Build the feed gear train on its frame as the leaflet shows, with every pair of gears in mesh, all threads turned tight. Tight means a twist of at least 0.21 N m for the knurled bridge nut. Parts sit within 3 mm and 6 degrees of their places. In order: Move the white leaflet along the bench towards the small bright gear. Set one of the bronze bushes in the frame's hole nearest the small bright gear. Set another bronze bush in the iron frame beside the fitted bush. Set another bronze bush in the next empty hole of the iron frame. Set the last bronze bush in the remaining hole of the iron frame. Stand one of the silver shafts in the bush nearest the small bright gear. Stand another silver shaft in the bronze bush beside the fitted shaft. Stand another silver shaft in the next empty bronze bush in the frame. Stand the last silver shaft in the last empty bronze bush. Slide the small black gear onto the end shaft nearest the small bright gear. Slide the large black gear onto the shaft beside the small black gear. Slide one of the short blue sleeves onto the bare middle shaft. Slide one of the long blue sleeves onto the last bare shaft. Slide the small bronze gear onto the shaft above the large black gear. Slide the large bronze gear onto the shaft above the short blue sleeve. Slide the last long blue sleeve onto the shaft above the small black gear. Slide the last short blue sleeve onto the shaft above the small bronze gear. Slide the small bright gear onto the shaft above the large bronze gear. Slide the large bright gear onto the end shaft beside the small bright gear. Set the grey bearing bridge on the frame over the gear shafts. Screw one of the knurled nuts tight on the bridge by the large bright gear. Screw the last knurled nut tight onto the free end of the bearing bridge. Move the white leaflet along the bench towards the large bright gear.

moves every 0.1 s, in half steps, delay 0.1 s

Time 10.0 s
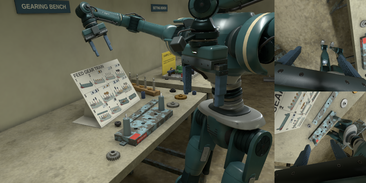C518 R458534517538590478589470533060e498504571 L538547379500600500459500591110e607474353

R474506560495536491500
R473506562495536491500
R473506562495534491500
R473506562495534491500
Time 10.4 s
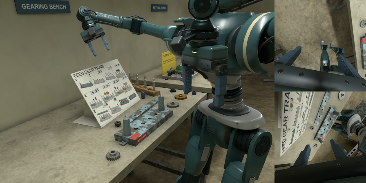C518 R452535531537586464593465510060e501507575 L538547379500600500459500591110e607474353

R471506562495536491500
R471506562495536491500
R471506562495536491500
R470506563495536491500
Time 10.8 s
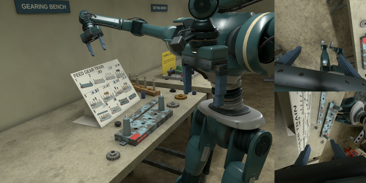C518 R446536544531582451590458487060e502509576 L538547379500600500459500591110e607474353

R471506562495536491500e500494496
R472510558495536491500
R475514552496534494500
R478532543498526495500
